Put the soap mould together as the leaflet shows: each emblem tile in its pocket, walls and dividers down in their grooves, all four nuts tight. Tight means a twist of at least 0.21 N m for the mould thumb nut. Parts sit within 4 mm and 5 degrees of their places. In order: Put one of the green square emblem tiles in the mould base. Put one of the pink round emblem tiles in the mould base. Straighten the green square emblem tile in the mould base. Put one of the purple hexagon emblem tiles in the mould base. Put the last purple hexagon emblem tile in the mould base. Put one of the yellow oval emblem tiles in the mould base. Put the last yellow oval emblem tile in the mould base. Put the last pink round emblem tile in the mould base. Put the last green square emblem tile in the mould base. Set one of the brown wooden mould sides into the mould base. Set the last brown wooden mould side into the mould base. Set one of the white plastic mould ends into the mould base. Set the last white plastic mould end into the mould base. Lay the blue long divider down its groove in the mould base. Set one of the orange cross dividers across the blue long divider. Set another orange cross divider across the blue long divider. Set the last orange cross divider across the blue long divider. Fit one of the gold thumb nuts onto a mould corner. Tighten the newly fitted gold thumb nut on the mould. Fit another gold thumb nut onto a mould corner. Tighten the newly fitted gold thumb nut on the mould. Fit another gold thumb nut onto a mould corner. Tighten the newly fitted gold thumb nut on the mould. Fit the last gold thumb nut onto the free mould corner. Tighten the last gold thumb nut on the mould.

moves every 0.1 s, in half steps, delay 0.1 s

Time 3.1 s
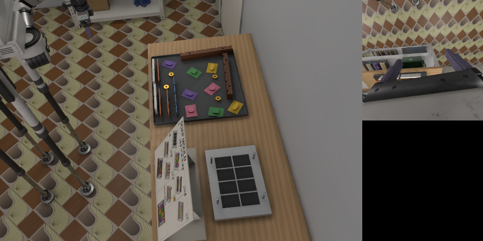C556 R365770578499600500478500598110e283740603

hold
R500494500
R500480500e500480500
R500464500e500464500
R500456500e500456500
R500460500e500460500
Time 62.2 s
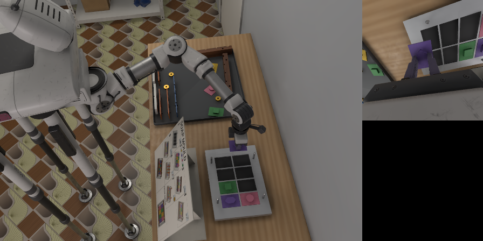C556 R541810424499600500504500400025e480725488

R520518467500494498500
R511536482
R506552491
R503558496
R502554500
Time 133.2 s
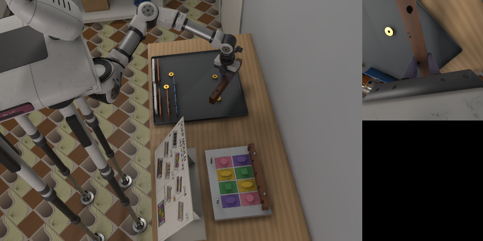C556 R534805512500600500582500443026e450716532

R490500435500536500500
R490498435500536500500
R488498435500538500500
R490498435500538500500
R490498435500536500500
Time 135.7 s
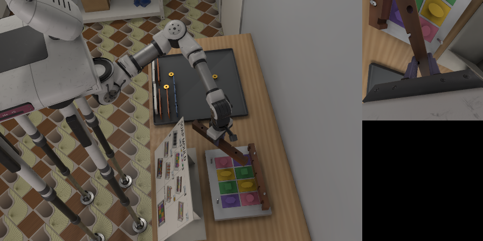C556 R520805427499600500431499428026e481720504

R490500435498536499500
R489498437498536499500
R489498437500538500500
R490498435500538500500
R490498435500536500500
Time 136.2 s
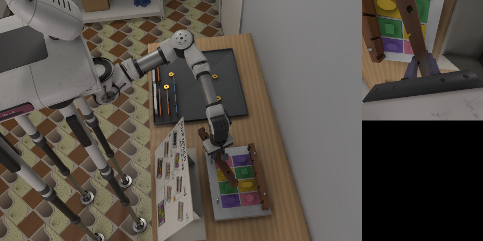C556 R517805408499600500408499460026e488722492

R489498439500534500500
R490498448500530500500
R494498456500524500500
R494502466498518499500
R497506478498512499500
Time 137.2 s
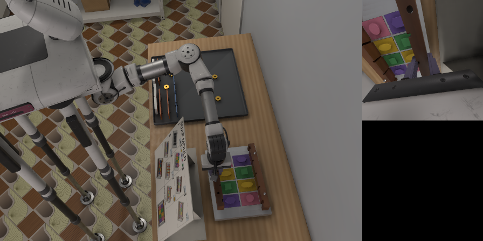C556 R514808392499600501400499492026e494727477

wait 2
R500500500
R502504501
R502506501
R500508500
R500508500501502498500
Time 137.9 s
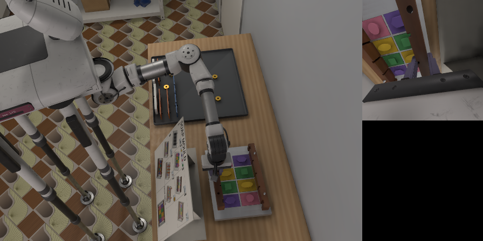C556 R514809392499600501400499492026e494727477

R500506500
R500506500500500500500
R500508500
R500506500
R500504500
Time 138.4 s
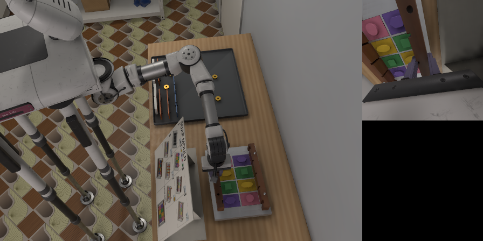C556 R514811392499600501400499492026e494728476

hold
hold
hold
R497504501
R497508501
R497516501
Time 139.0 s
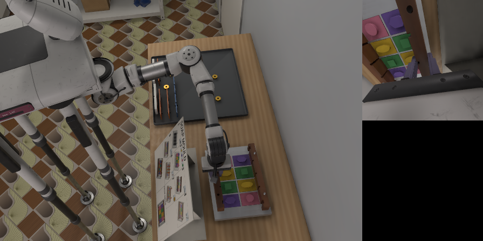C556 R514812392499600500400499492026e494729477

R499518502
R499518502
R499518502
R499520502
R499520502
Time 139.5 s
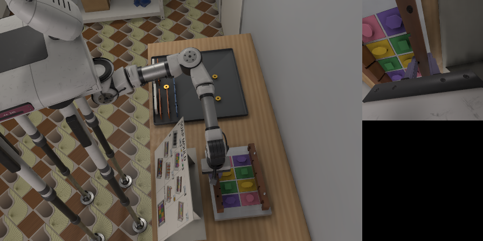C556 R514817392499600500400499492026e495731476

R499520502
R499518502
R499514502
R499512502
R499508502
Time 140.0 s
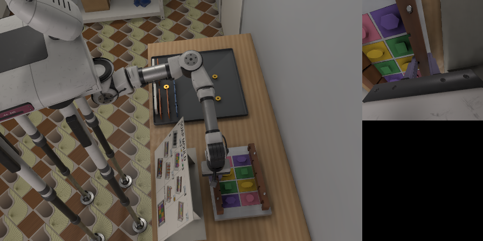C556 R514822392499600500400499492026e495734476

R499506502
hold
R499502502
hold
hold
R500498500500500500500
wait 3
R500500500500500500514
R500500500500500500510
hold
hold
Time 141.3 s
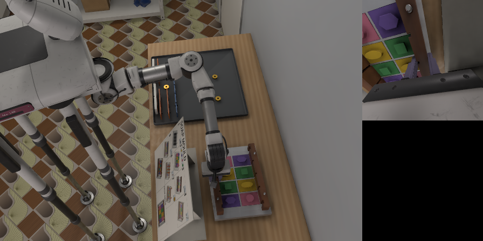C556 R514823392499600500400499492026e495735475

hold
hold
hold
R499496502
R499486502
R500468500
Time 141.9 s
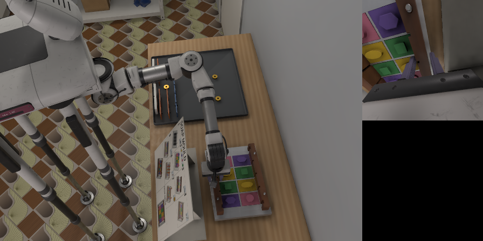C556 R514823392499600500400499492036e495735475

R500454500501500498500
R500448500
R500456500
R500470500
R500486500
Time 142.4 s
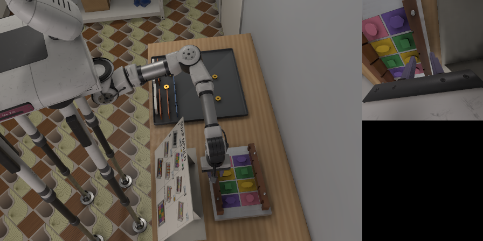C556 R514811392500600500400500492036e494729477

R500494500
hold
hold
hold
B499496500
B496487500
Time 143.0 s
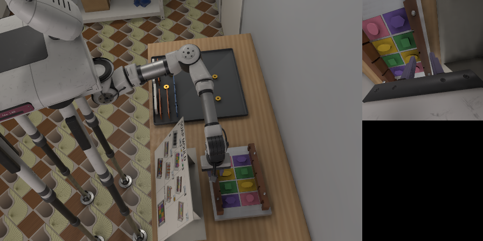C556 R514810392500600501400500492036e494728477

B493477501
B491470501
B490468501
B491470501
B493476501
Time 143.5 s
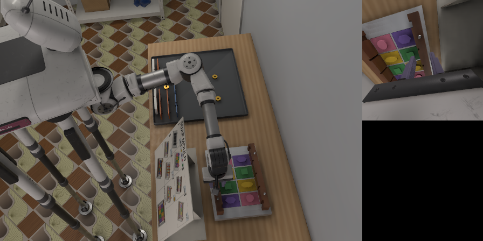C556 R515810378500600501400500492036e495728465

B496486501
hold
hold
hold
hold
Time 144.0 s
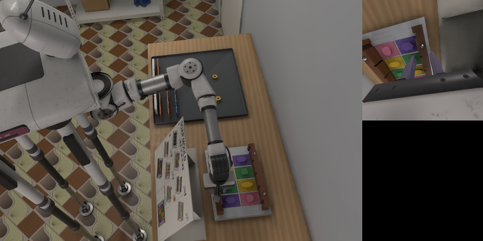C556 R516810374500600501400500492036e495728458

hold
hold
hold
R501500504500500500480
R501500511
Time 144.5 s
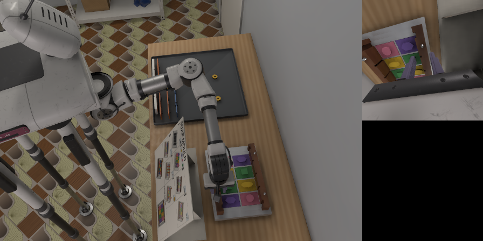C556 R516810374500600501400500492036e495728458

R504500527
R505500546
R510500571
R512500589
R512500601
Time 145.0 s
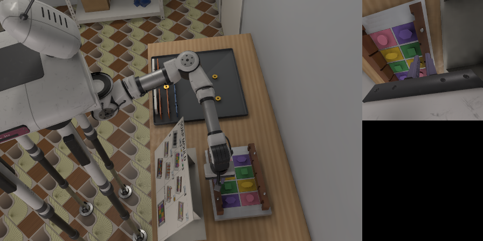C556 R517810386500600500400500492016e493727467

R508500606
R506500608
R501500608
R495500608
R491500607
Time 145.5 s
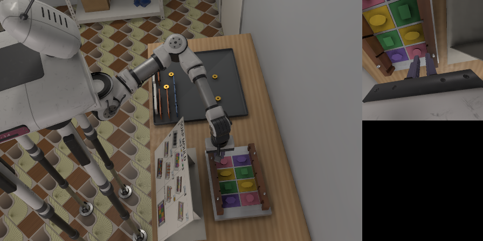C556 R519810411500600500400500492016e481724489

R485500607
R479502605
R473502603
R467500603
R459500600
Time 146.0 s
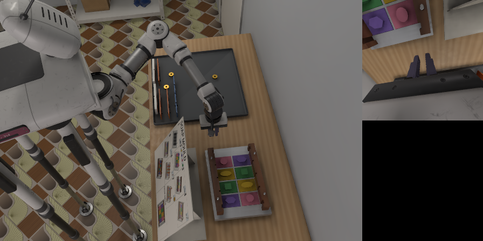C556 R513810442500600500400500492016e462722508

R454500598
R449500595
R442500590502500501500
R437500586
R431500584
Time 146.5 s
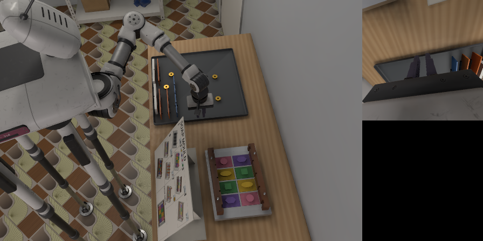C556 R500810468500600500400500492016e437719520

R427500579
R422500575
R417502569
R414502566e377518500
R411500563e374524493
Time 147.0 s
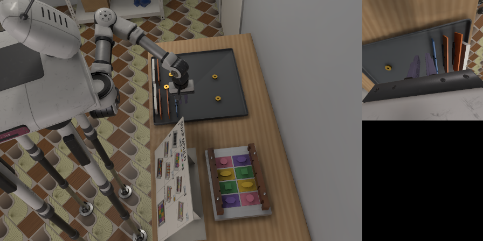C556 R479810488500600500400500492016e407716524

R410500558e381506478
R408500553e389490466
R412504548501498503500
R423514541
R435526535
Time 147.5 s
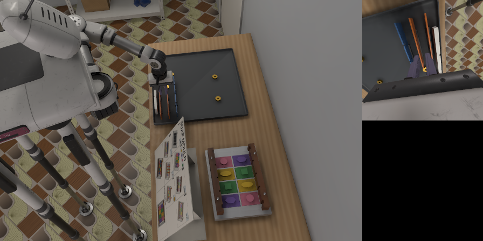C556 R455811502500600500400500491016e375717518

R452536524
R467542516
R482534511
R492520506
R497508501
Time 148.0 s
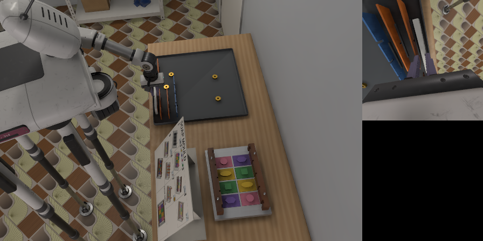C556 R446820507500600500400500491016e364721514

hold
hold
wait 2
R498510499500502500500
R498522499
R498530499
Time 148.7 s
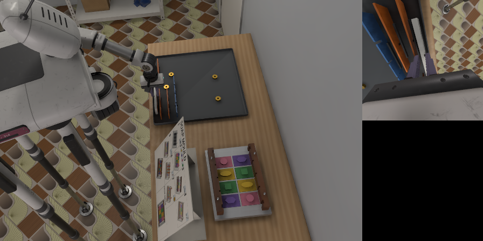C556 R445821507500600500400500491016e364722514

R498532499
R500524500
R500514500
R500506500
hold
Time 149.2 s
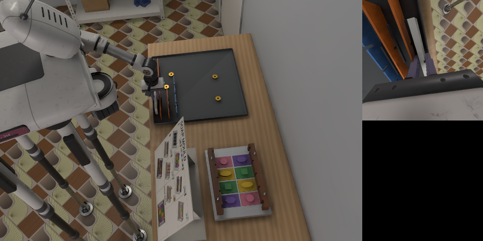C556 R445828507500600500400500492016e366726516

hold
R500500500500500500491
hold
hold
hold
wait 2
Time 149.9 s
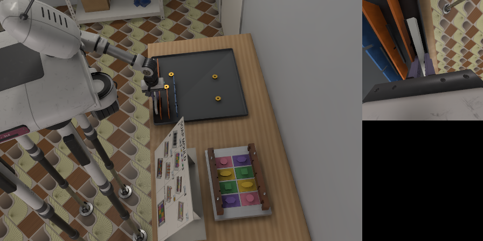C556 R445828507500600500400500492011e366726516

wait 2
R500492500
R500482500
R500460500
R503438499
R508426494500502500500
R518424491500506500500e500464487
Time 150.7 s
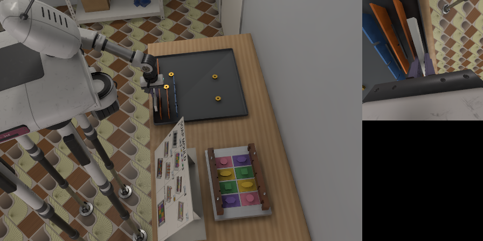C556 R445820507500600500400500492011e364720513

R538438481500510500500e512504508
R558458471500514500500e536524529
R578480463498520499500
R593494458500524500500
R599498451500526500500
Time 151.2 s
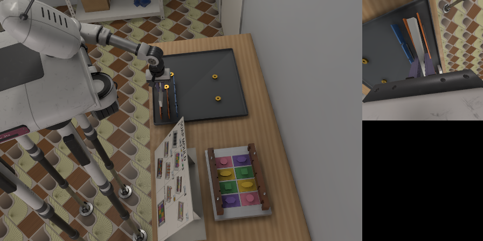C556 R455806502500600500400500500011e372719517

R600498449500526500500
R598500447499526497500
R595500444499528497500
R592500441500528500500
R591498436500526500500
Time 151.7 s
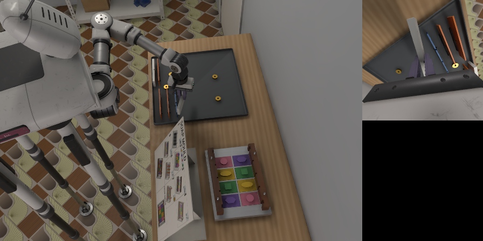C556 R483806488500600500404500527011e405722526

R588498433501526498500
R583500429501526498500
R579500423500526500500
R576498420500526500500
R571498416498526499500
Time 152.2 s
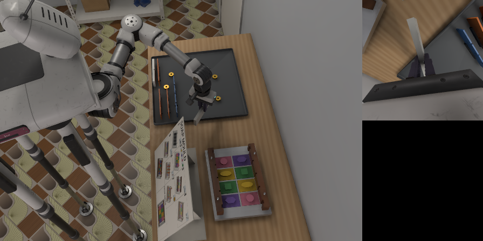C556 R506806469499600500413499550011e437725522

R566500411498526499500
R561500407501526498500
R558498406501528498500
R550498403500528500500
R545500399498526499500
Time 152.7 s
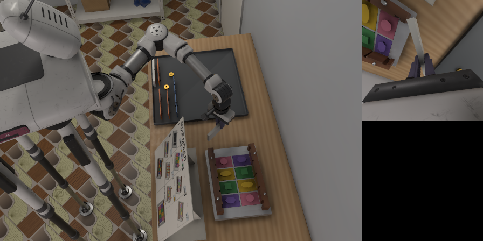C556 R524806445499600500429499570011e463728509

R541500398499526497500
R535498396501526498500
R530498394500526500500
R524500392500526500500
R520500393498526499500
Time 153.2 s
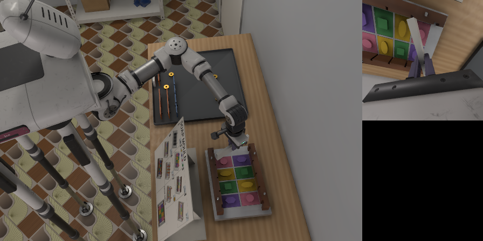C556 R534806417499600501448499585011e482731489

R514498391498526499500
R510498389500526500500
R506498390501526498500
R504500394498526499500
R503500398498526499500
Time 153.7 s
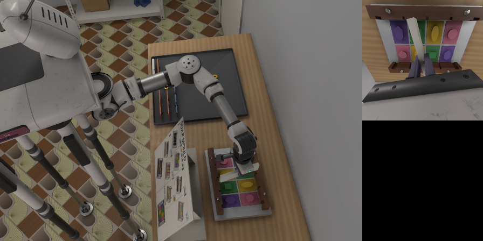C556 R538806388499600501470499596011e494733466

R502500408500522500500
R501500422501518498500
R502508444498514499500
R502516463498510499500
R501520479
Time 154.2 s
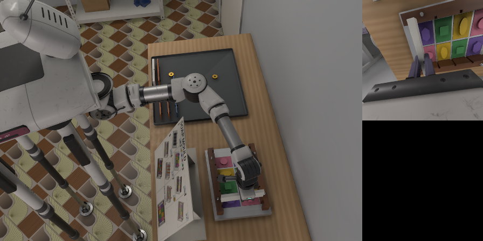C556 R538806365499600500489500599011e498736445

R499516489
R501510498
hold
R500500500
hold
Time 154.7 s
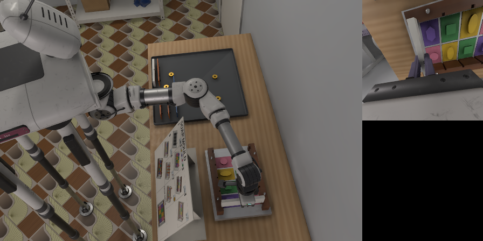C556 R539810363499600500491500600011e499738443

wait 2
R503502503501502496500
R505504504503502492500
R504506501501502492500
R500508500500500494500
R500508500
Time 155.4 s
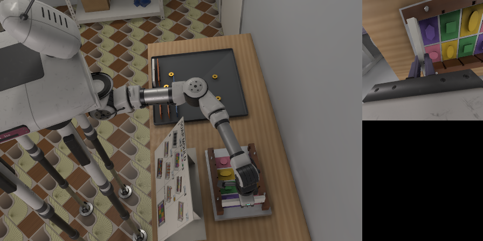C556 R539811363503600501492500600011e499738443

R500506500
R497504501
hold
R498502499501500503500
R500504500501500504500
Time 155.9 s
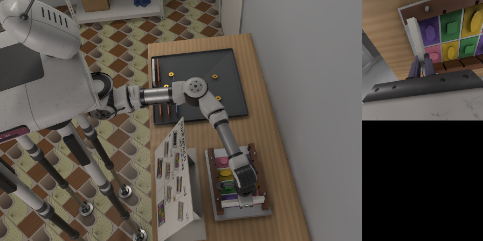C556 R539813363505600501492500600011e499738444

R502504501500500506500
R502504501498500506500
R501504498498500506500
R500506500
R500504500
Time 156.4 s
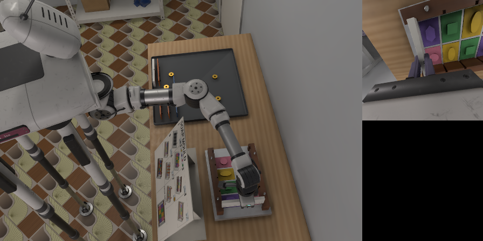C556 R539814363500600500492500600011e499740443

R502504501
hold
hold
hold
R500504500
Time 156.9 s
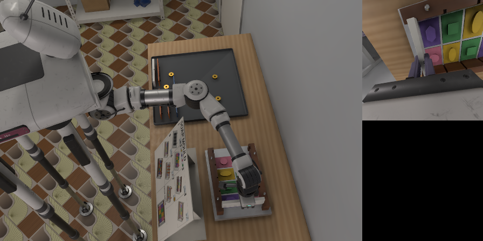C556 R539815363499600500492500600011e499741442

R500510500
R498516499
R498518499
R500520500
R500520500
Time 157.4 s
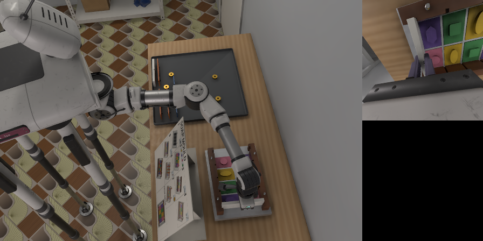C556 R539818363499600500492500600011e499742442

R500520500
R500518500
R500514500
R500510500
R500508500
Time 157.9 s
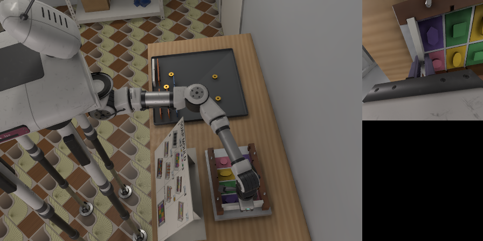C556 R539823363499600500492500600011e499745441

R500506500
R500504500
R500504500
hold
hold
R500500500500500500500
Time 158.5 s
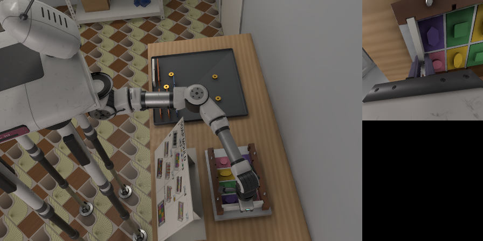C556 R539824363500600500492500600011e499746441

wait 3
R500500500500500500515
R500500500500500500510
hold
hold
R500498500
R500492500
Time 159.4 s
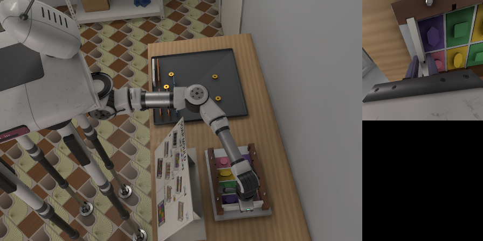C556 R539824363500600500492500600021e499745441

R499478502499500502500
R499460502
R498448506500500500503
R497450516502496501500
R495464532502492501500
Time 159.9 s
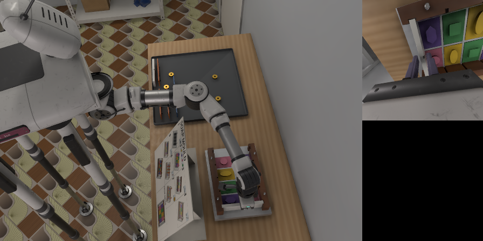C556 R539816363500600500492500600021e499741443

R493482557500488500500
R488496578500486500495
R487500595500482500500
R486500603500478500500
R485500607500478500505
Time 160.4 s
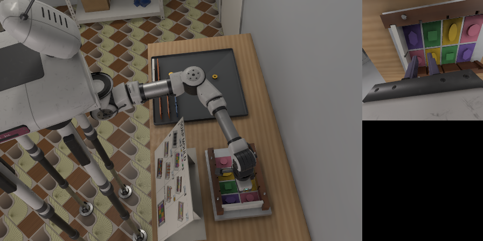C556 R537812380500600501480499598024e496737459

R485502607499478502500
R484502609499478502500
R482500608502478501500
R480500607502478501500
R477500606499478502500
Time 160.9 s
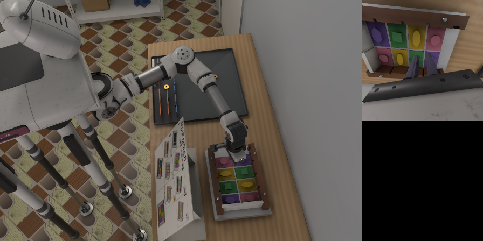C556 R533812406500600500462500592019e486734484

R475500605499478502500
R473500605502478501500
R469500604502478501500
R465500604500480500500
R463502603500478500500
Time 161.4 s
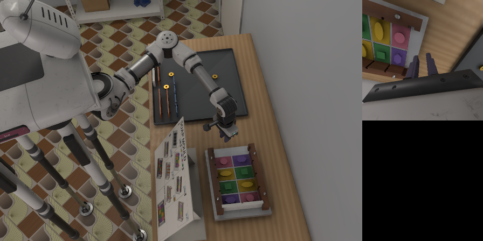C556 R525811437500600500442500581019e469731504

R461502603500478500500
R459500600501478503500
R456500599501478503500
R452500598500478500500
R448500596500478500500
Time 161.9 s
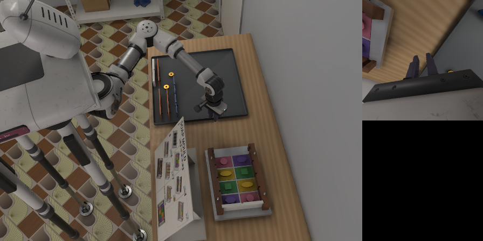C556 R515812465499600500427499568019e446729519

R447500594500478500500
R443500593500478500500
R441500592502478501500
R437500591502478501500
R436500588499478502500
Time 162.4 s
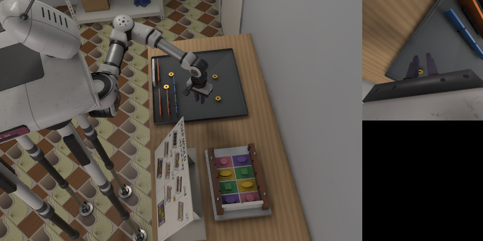C556 R500812490500600500414500551019e421726526

R432500587499478502500
R431500584500478500500
R430500582500480500500
R426500580502478501500
R424500580502478501500
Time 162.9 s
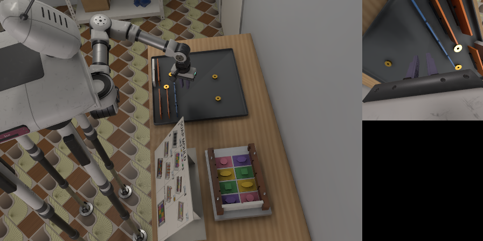C556 R482812513500600499406500533019e397724526

R423500577500478500500
R422500575500478500500
R422500575500478500500
R422500573500478500500
R423500571499478502500
